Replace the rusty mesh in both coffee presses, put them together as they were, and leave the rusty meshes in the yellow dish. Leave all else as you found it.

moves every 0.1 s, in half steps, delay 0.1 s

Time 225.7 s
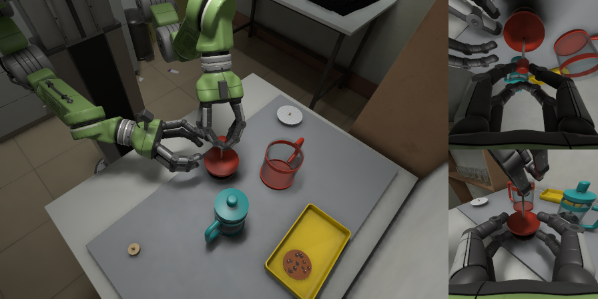C553 R485623341597523490490500401045t518469647i518530646m482531646r482469646e367612399 L500608336512585449597500523015t518514645i518484645m482496646r482504646e465603422

R540498498 L500498503
R548500498
R548500498
R542502498
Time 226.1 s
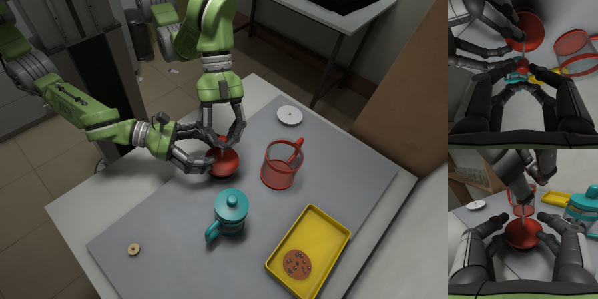C553 R494623340597523490490500401045t518469647i518530646m482531646r482469646e372612395 L500608336512585449597500523015t518514645i518484645m482496646r482504646e465603422

R525508500 L499498504
R508516500
R501520501
R499524501500500503500 L499496501
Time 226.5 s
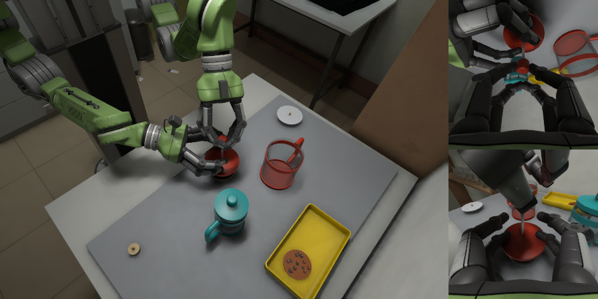C553 R499625339597523490490500401045t518469647i518530646m482530646r482469646e376613392 L500608337512585449597500523015t518514645i518484645m482496646r482504646e465603422

R500526503 L500492500
Rm500502501 L500486500
L500482500
L499474501
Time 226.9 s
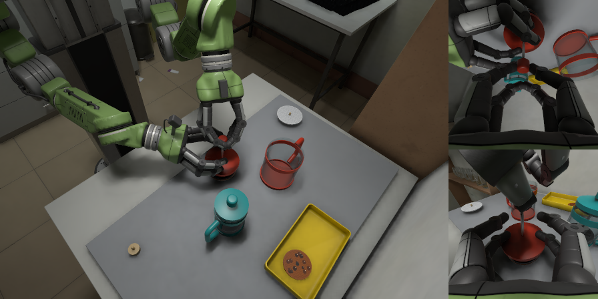C553 R499625339597522490489500401045t518469647i518530646m482530646r482468646e376614391 L500608337512585449597500523015t518515646i518484645m482496646r482504646e465603422

Rm500503502 L497466503
L499476504
Rr500500501 L501476499
Rm500503501 L503478497
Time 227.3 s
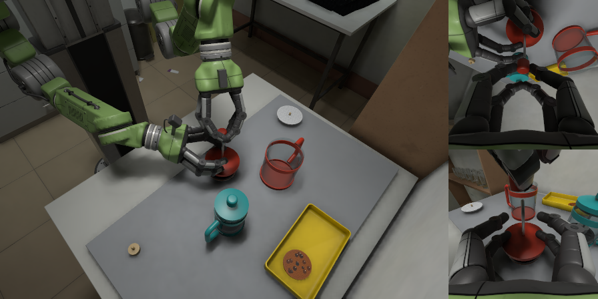C553 R499625339597522490489500401045t518469647i518530646m482531647r482470646e376614391 L499602337512585448597500523014t517515646i518484645m482496646r482504646e465600421

hold
L503498500
Rr500499501
hold
L500500500
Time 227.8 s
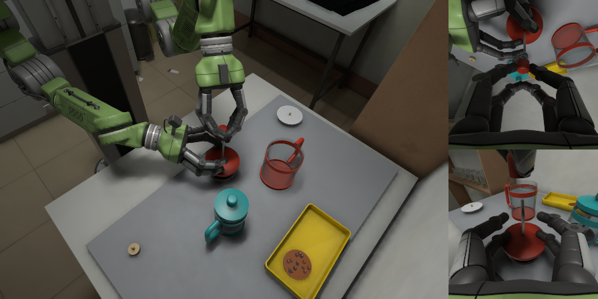C553 R499625339597522490489500401045t518469647i518530646m482531647r482470647e376614391 L500600337512585448597500523014t517515646i518484645m482496646r482504646e466598420

hold
hold
Rm500504500r500498500
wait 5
R497524503m500504501r500497501 L504500501
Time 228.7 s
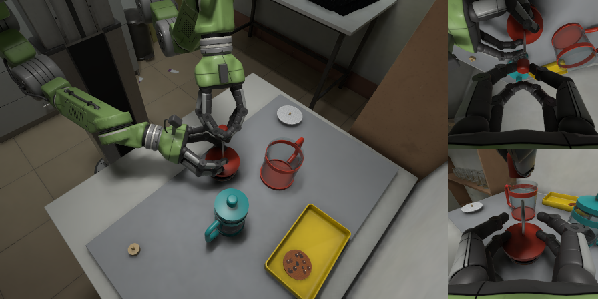C553 R499625339597522490489500401045t518469647i518530646m482531646r482470646e376614391 L500600337512585448597500523014t517515646i518484645m482496646r482504646e466598420

R497514503 L510500513500494500500
R497502503 L516500529500488500500
R493492504 L529500550500478500500t501469482i499544469
R486484505500502500500 L537504567500470500500i499544469
